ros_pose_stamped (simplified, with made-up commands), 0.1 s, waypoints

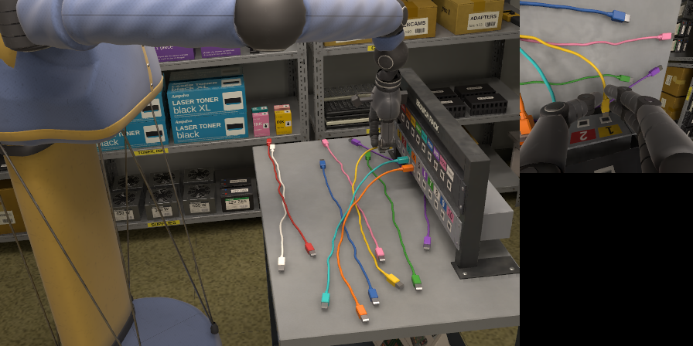R 778 95 81, -8 24 -97, -27 93 25, 6, tips 0 -17 176, 15 5 178, -15 16 178. Base. Camera 882 -1336 802, -25 83 -49, 96 25 -7
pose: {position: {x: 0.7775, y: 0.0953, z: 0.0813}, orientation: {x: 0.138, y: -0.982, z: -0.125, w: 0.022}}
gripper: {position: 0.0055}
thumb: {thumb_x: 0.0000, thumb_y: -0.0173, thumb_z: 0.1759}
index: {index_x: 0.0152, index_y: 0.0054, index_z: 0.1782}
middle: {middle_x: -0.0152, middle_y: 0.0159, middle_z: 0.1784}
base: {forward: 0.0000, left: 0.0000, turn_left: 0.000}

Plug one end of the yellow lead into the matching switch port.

pose: {position: {x: 0.7878, y: 0.1001, z: 0.0822}, orientation: {x: 0.130, y: -0.982, z: -0.137, w: 0.024}}
gripper: {position: 0.0000}
thumb: {thumb_x: 0.0000, thumb_y: -0.0128, thumb_z: 0.1749}
index: {index_x: 0.0152, index_y: 0.0019, index_z: 0.1768}
middle: {middle_x: -0.0152, middle_y: 0.0108, middle_z: 0.1765}
